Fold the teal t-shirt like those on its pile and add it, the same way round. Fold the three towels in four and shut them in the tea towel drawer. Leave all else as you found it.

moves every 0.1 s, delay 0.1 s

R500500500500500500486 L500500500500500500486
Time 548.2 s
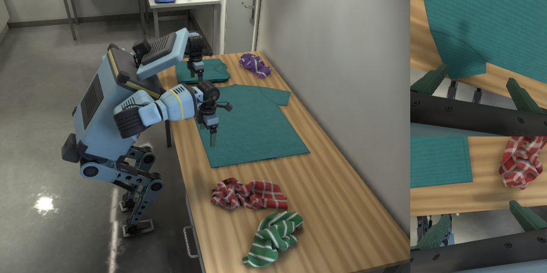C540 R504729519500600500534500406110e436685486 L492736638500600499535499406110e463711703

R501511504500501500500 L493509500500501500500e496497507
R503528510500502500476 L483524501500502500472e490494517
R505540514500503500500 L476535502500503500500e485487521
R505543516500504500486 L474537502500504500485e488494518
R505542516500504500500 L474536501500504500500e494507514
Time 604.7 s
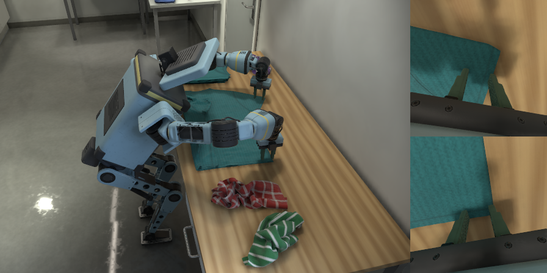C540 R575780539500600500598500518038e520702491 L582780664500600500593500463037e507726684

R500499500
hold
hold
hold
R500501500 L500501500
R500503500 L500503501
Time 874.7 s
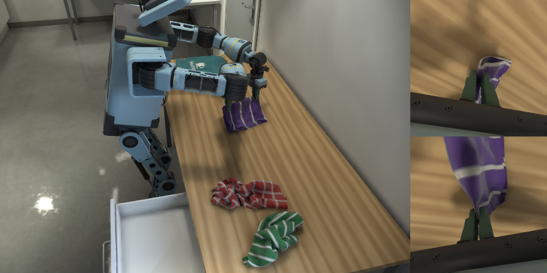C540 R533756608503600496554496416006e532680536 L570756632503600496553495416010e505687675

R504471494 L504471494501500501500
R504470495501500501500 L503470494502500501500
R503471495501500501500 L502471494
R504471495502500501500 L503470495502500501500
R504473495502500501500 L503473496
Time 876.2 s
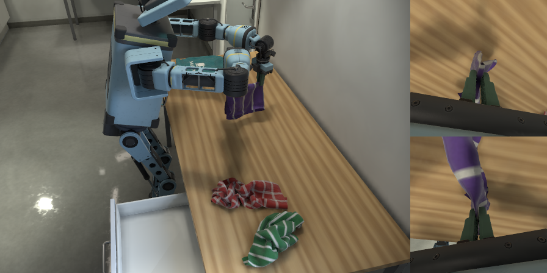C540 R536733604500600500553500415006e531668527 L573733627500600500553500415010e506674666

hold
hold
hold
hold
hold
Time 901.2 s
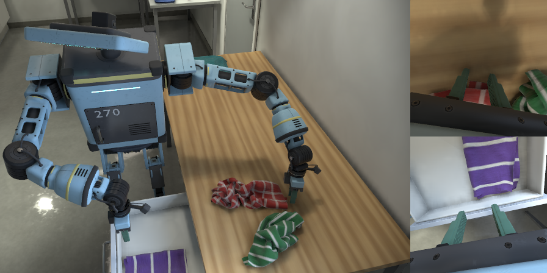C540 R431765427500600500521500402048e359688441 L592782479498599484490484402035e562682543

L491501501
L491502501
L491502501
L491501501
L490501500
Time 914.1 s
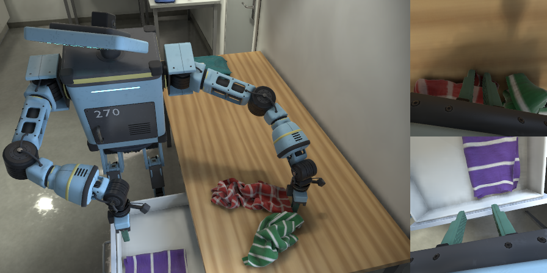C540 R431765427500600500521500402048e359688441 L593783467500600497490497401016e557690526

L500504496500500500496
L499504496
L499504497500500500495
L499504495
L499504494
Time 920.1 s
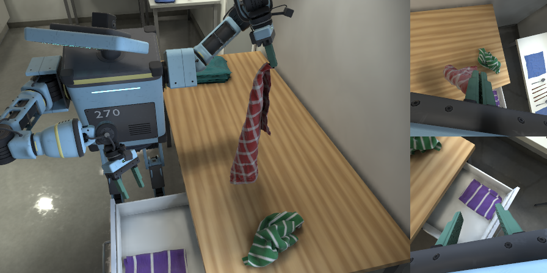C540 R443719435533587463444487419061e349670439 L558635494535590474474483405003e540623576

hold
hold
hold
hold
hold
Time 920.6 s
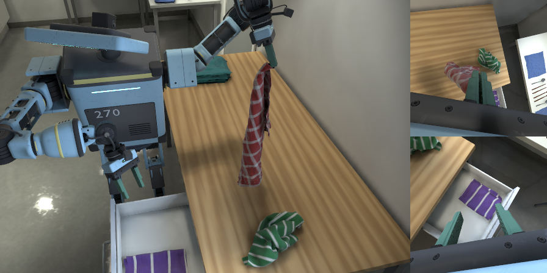C540 R443719435533587463444487418061e349670439 L558635494536590474474483405003e540623576

hold
hold
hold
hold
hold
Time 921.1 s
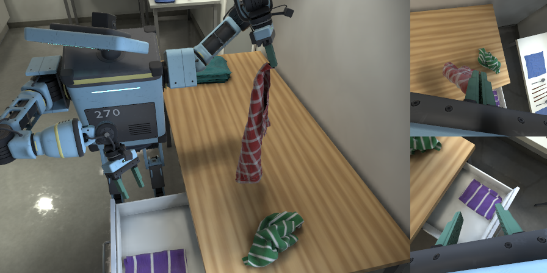C540 R443719435533587463444487418061e349670439 L558635494535590474474483405003e540623576

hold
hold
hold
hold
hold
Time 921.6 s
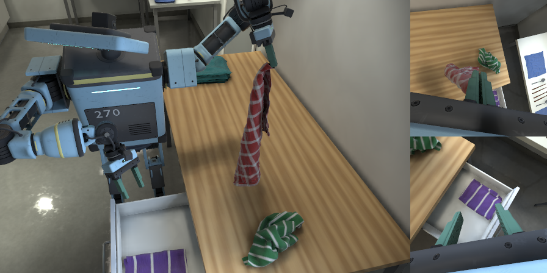C540 R443719435533587463444487418061e349670439 L558635494535590474474483405003e540623576

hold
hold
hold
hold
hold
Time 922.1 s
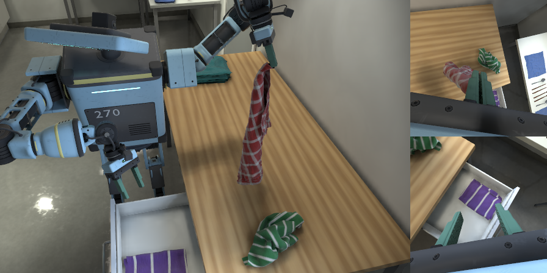C540 R443719435533587463444487418061e349670439 L558635494535590474474483405003e540623576

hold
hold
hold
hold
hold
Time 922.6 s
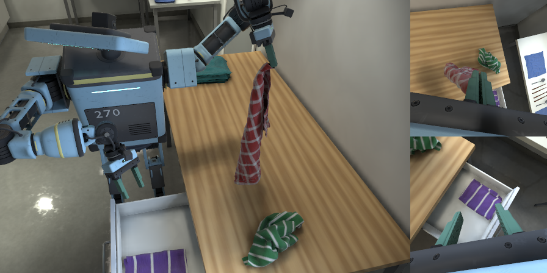C540 R443719435533587463444487418061e349670439 L558635494535590474474483405003e540623576

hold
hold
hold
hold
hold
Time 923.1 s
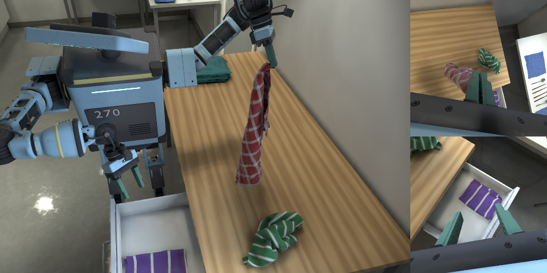C540 R443719435533587463444487418061e349670439 L558635494536590474474483405003e540623576

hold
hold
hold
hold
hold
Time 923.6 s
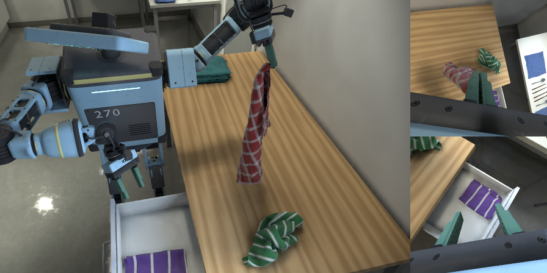C540 R443719435533587463444487418061e349670439 L558635494535590474474483405003e540623576

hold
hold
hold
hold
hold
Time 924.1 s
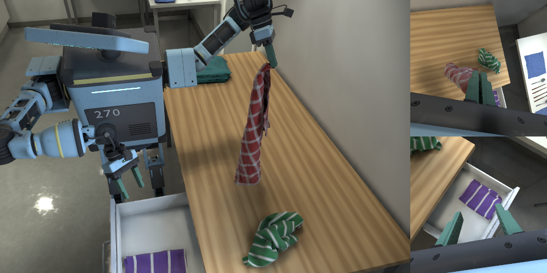C540 R443719435533587463444487418061e349670439 L558635494535590474474483405003e540623576

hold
B500500501
B500500506
B499501514
B499501522
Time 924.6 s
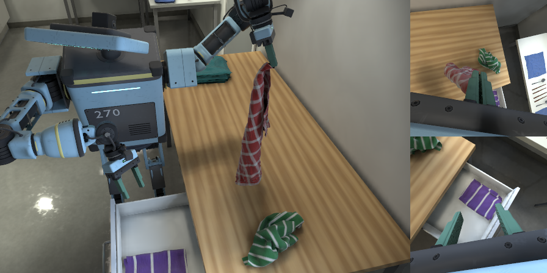C540 R443719435534587463444487418061e350670439 L558635495536590475475483405003e540623577

B499501530
L500500501 B498502537
B498502544
B498502551
B497503557
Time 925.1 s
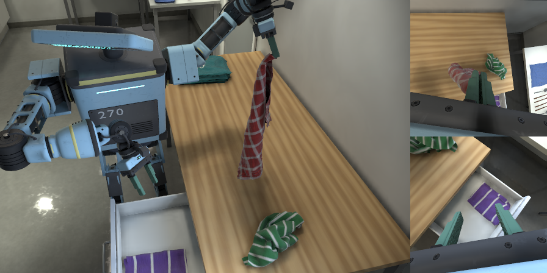C540 R457719440538587468454487412061e363670432 L563635513538590479486483402003e536623593

B497503562
B497503567
B497503572
B497504576
B496504579
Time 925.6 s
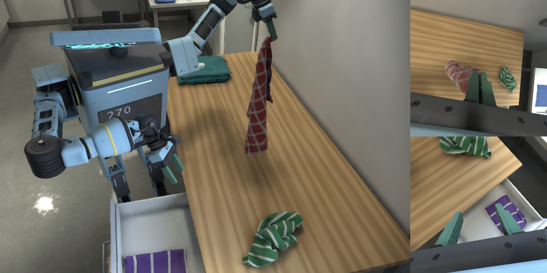C540 R478719453544587476474487404061e392670425 L567635547542590488507483402003e521623622

B496504581
B496503583
B496503584
B496504584
B496504583
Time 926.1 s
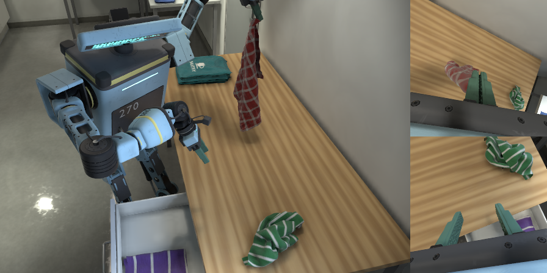C540 R505719481549587492507487401061e430670426 L558635599544590502539483409003e493623653

B496504582
B497504580
L499499499501499500500 B497503577
L500500499 B497503574
B497503570
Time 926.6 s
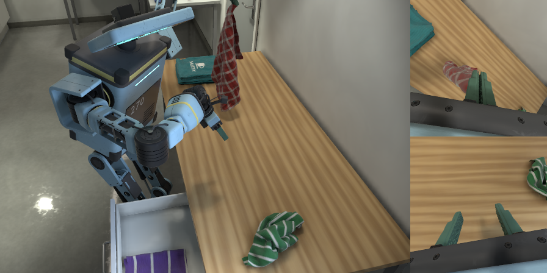C540 R520719510549587506534487407061e465670438 L539635638542590514562483424003e458623673

B497503564
B497503559
B497503553
B498502547
B498502540
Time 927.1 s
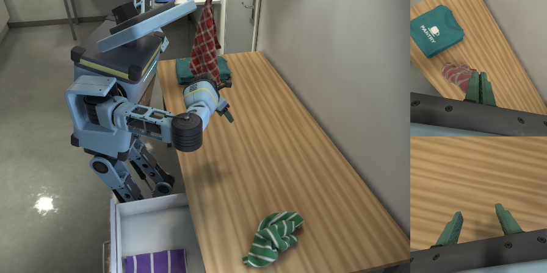C540 R525719541546587518557487419061e489670454 L510635669536590525580483443003e427623681

B499501533
B499501525
B499501517
B499501509
hold
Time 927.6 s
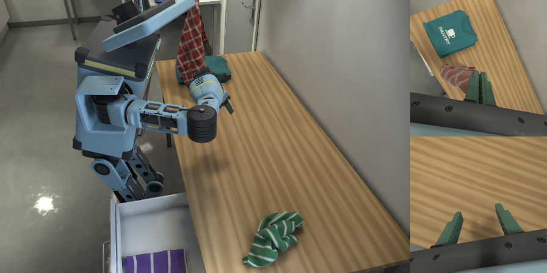C540 R525719554544587524566487426061e500670464 L496635680533590529586484453003e411623682

hold
hold
hold
hold
hold
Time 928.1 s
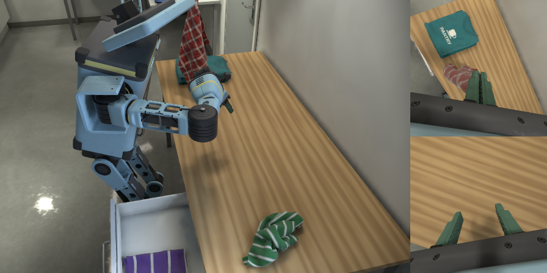C540 R525719555544587524566487426061e500670464 L495635680533590529587484453003e411622682

hold
hold
hold
hold
hold
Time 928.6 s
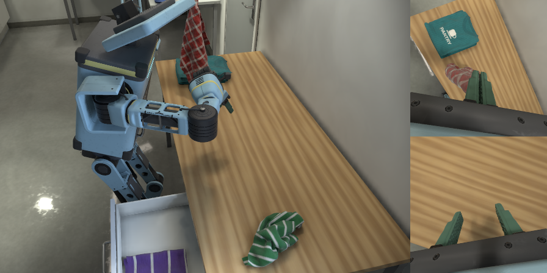C540 R525719555544587524566487426061e500670465 L495635680533590529587484453003e411622682

hold
hold
hold
hold
L500501501
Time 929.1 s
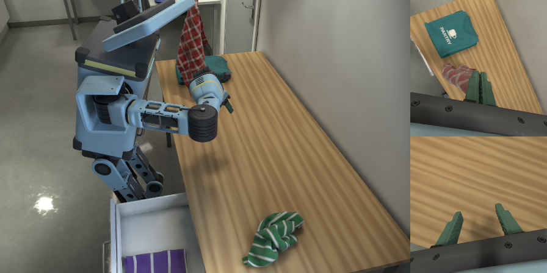C540 R525719555544587524566487426061e500670465 L495635680533590529587484453003e411622682

L500503503
L499505505499500499500
L499508508e496509505
L500512511499501499500e495511506
L501516512499502498500e494514508
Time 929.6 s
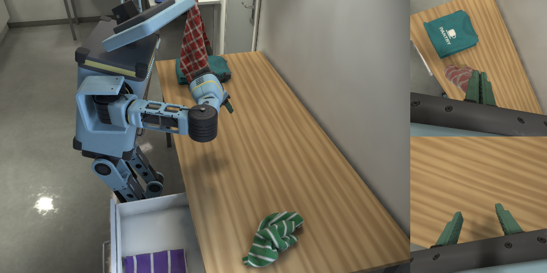C540 R525719555544587524566487426061e500670465 L495638683534590529587482453003e410625684

L502519513498502498500e495518510
L505523512498503498500e497522511
L509528510498505497500
L514531507497507497500
L518531502497509497500e511535517
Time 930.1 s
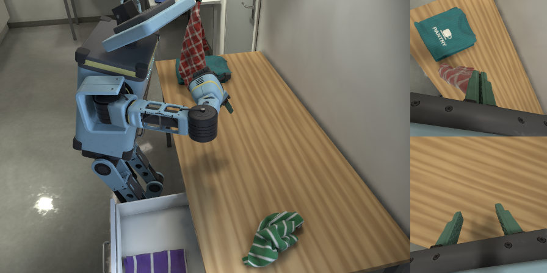C540 R525719555544587524566487426061e500670464 L497649689539589523583477449003e408636690

L522529496497509497500e519539518
L523525490497509497500e524539516
L523522487497510498500e526534512
L523518484497510498500e527531509
L523515481497510498500e527526506
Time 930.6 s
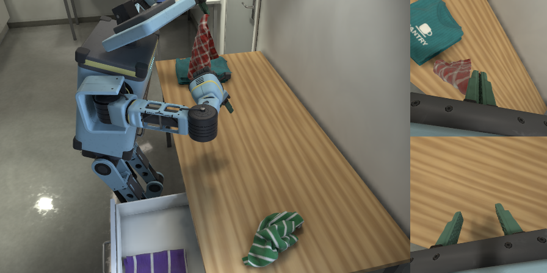C540 R525719555544587524566487426061e500670465 L508664686546588510572470437003e419655698

L524512478498510498500e526521504
L525512475497511498500e527516503
L526509472497512498500
L526506468497513498500
L526505465496513498500e529505498
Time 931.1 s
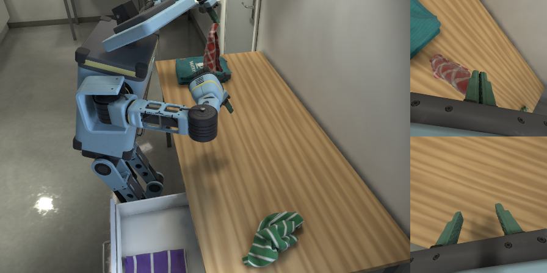C540 R525719555544587524566487426061e500670465 L520670674550587497558464427003e434666699

Re499498500 L525502462496513498500e527499496
L524499460496514498500e528495495
L523498457496514499500e529495494
L520495458496513499500e526491493
L517493460496512499500e523487492
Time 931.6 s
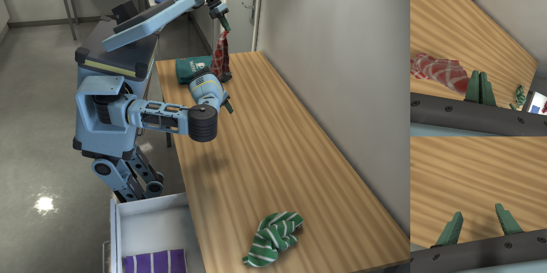C540 R525720555544587524566487426061e500670465 L534672652549584477536457417003e449666696

L514494462496511500500e521488492
L511494465497510500500e519489492
L509494469497509499500e516488492
L507493473497508499500e512488493
L505495478497506500500e509488494
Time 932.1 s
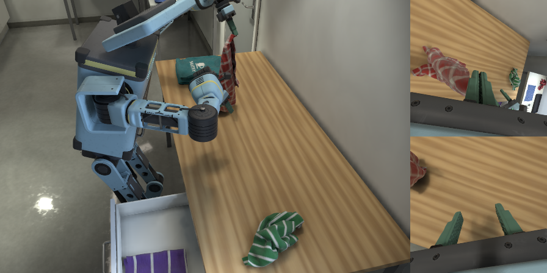C540 R525719555544587524566487426061e500669465 L540668632543582463518452414003e460659691

L504496482498505500500
L503497487498504500500
L502497491
hold
L500499499
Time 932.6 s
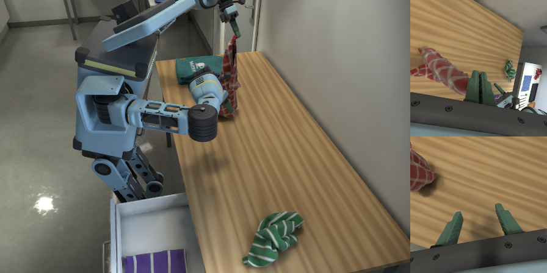C540 R525719555544587524566487426061e500669465 L542666622539581456511448415003e465656688

hold
L500500500500501500500
hold
hold
hold
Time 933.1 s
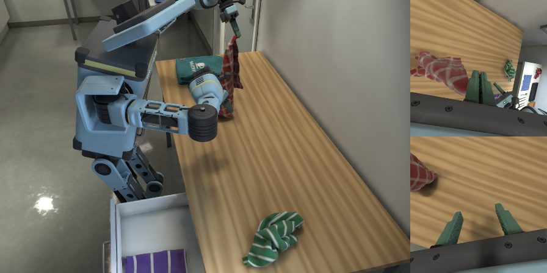C540 R525719555544587524566487426061e500669465 L542666622539581456511448415003e465656688

hold
hold
hold
hold
hold
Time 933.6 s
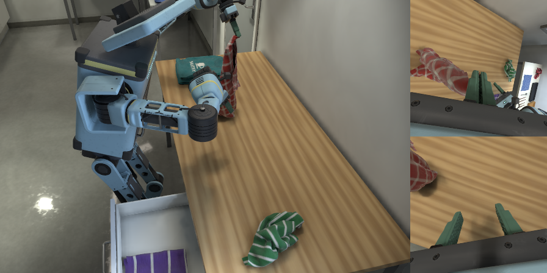C540 R525719555544587524566487426061e500669465 L542666622539581456511448415003e465656688

hold
hold
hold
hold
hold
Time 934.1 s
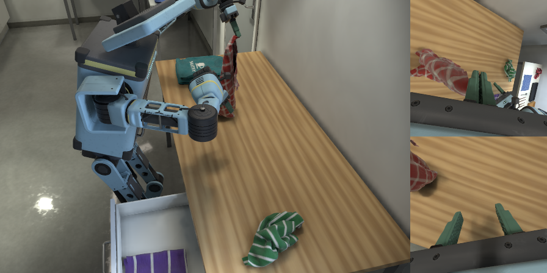C540 R525719555544587524566487426061e500669465 L542666622539581456511448415003e465656688

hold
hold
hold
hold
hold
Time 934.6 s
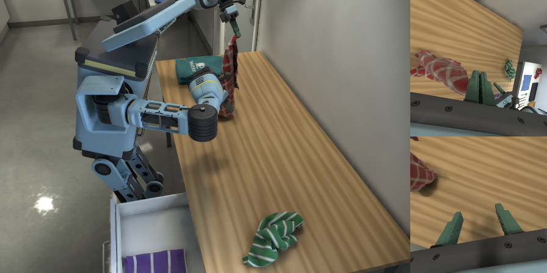C540 R525719555544587524566487426061e500669465 L542666622539581456511448415003e465656688

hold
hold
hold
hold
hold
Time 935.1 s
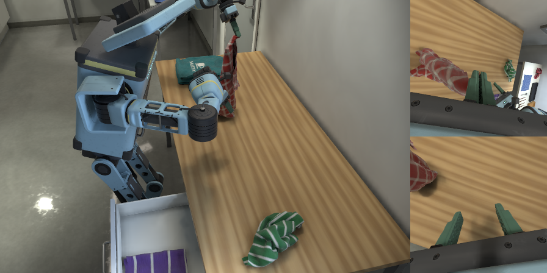C540 R525719555544587524566487426061e500669465 L542666622539581456511448415003e465656688

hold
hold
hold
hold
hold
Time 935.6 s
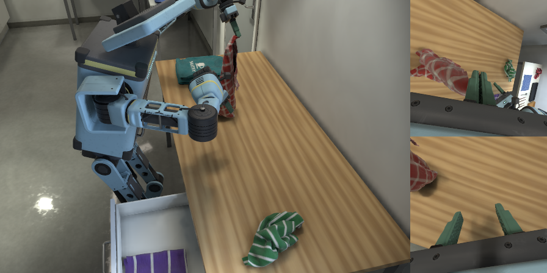C540 R525719555544587524566487426061e500669465 L542666622539581456511448415003e465656688

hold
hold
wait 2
R500500500501500499500 L500499499501500500500
L500497497503501499500
R500500499502499498500 L499494496505502499500e504491496
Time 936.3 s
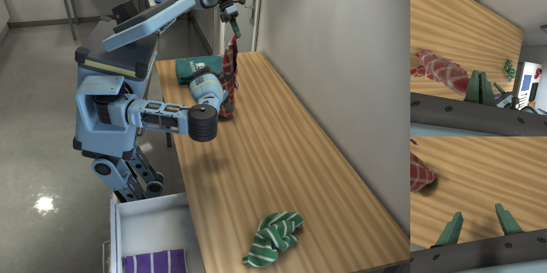C540 R525719555544586524566487426061e500669464 L542666622539581456511449415003e465655688

R500499499504499497497 L499493495506503499500
R500499499505499497500 L499491493507504498500
R500498500505498496500 L500489492509504498500
R501498499506498495500 L500487491511505497500
R500499499507497495500 L500486490512506497500
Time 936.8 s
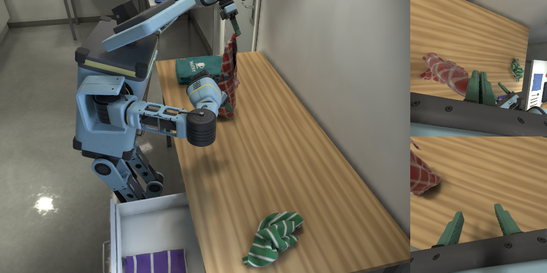C540 R525719554548582531567488427058e498671460 L542662619540585464504459409003e469650685

R500499498507497495500 L499485489513506497500
R500498499507498494500 L499485489513506497500
R500498499507498494500 L500485490513505497500
R500498499507498494497 L500485490512505498500
R500498499507498494500 L500484490513506497500
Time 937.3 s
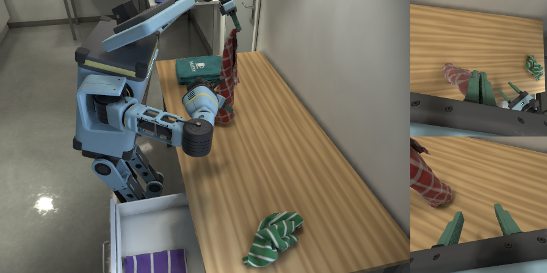C540 R526718554555572543569490428058e495677453 L541654614542588480492482402003e475642677

R500498499507498494500 L499485489513506497500e507480483
R499498500508497495500 L499486487512506497500
R500497500508497495500 L499486485511507498500
R499498502509497494500 L499489482510508499500
R499497504510497493497 L498489478508509498500
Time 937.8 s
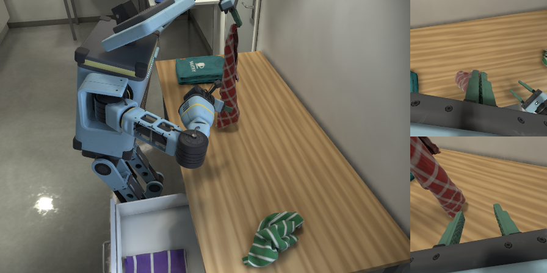C540 R525717554560559554571492430055e491683447 L541646607546589495480504402003e479633668

R499497505511496493500 L497491475507510499500
R499497506512496494500 L497492473506510500500
R499497507512496494500 L497493472506510500500
R499497506512496494500 L497493472506511499500
R498497506511496494500e489520495 L497494474505510500500
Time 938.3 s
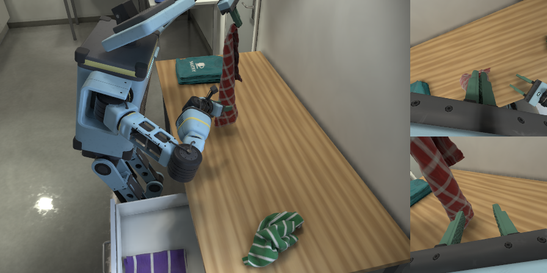C540 R525715557562539568575496434052e485694442 L539641593547589498463518409003e484627657

R498498505509497494500 L497495477504508500500e504491483
R499498504508498495500 L497496481503507500500e502490485
R499498503507498497500 L498496484503506500500e502493487
R499498503505498498500 L498497488502505500500
R500500502503499498500 L499500492502503500500
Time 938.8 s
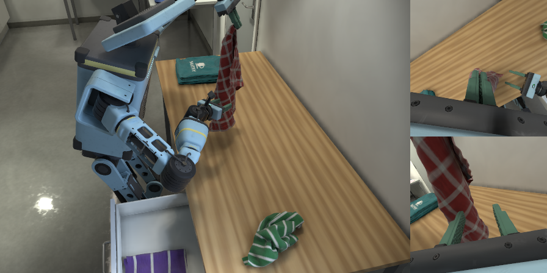C540 R524714559561521576578499438052e479703441 L537638582547588498450525417003e485622648

L499497496
hold
hold
hold
hold
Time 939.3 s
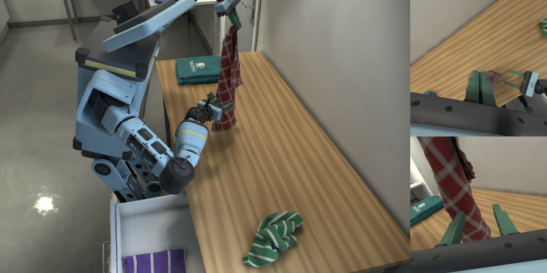C540 R524713560561518577579500438052e478706441 L537638579547588498448526419002e486622646

hold
L500500501
hold
hold
hold
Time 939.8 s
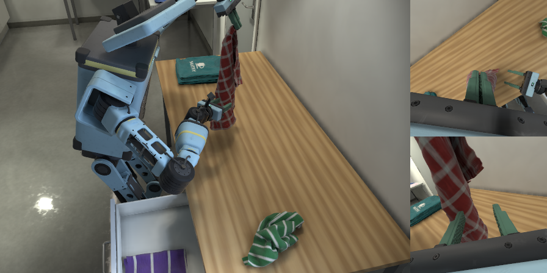C540 R525714560561518577579500438052e478706441 L537638580547588498448526419002e486622646

hold
hold
hold
hold
hold
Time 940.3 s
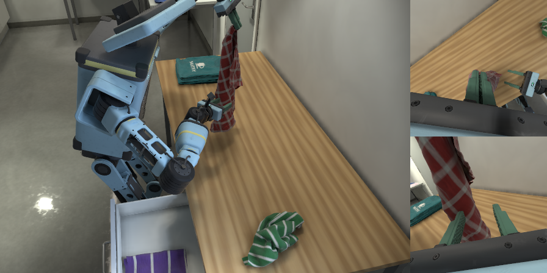C540 R525714560561518577579500438052e478706441 L537638580547588498448526419002e486622646

hold
hold
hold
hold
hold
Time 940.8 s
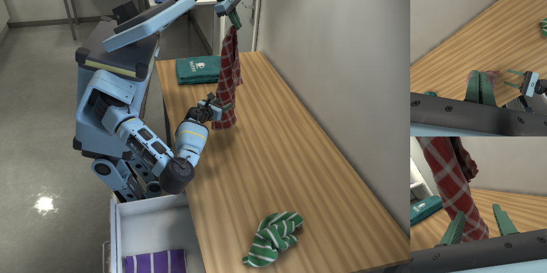C540 R525714560561518577579500438052e478706441 L537638580547588498448526419002e486622646

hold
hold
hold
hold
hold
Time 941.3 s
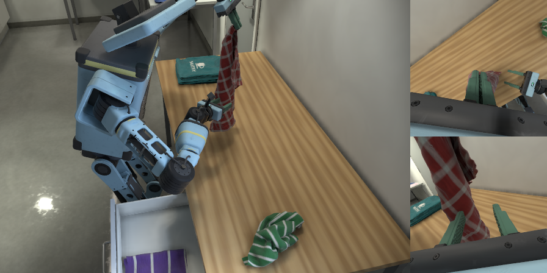C540 R525714560561518577579500438052e478706441 L537638580547588498448526419002e486622646

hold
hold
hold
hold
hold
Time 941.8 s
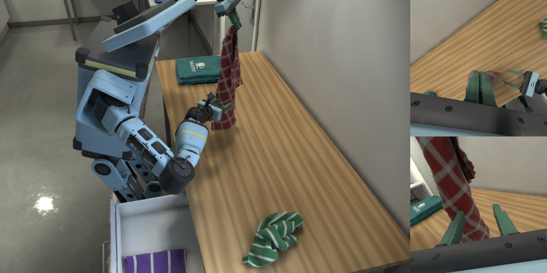C540 R525714560561518577579500438052e478706441 L537638580547588498448526419002e486622646

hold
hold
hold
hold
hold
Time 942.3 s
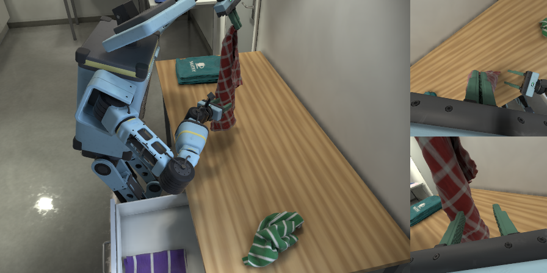C540 R525714560561518577579500438052e478706441 L537638580547588498448526419002e486622646

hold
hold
R502490499501499500494
R504480499502498499490
R505475499502498499500
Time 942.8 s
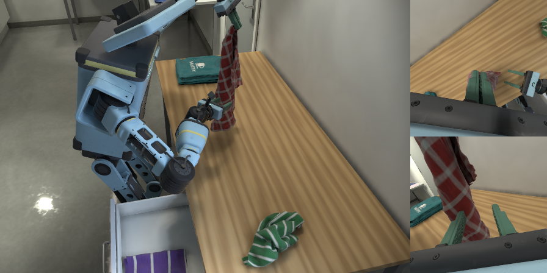C540 R525711559560517578579500439043e479705441 L537638580547588498448526419002e486622646

R505476500502498500496
R506477502501498499500
R507479504501498499500e509481502
R508480508
R509483510
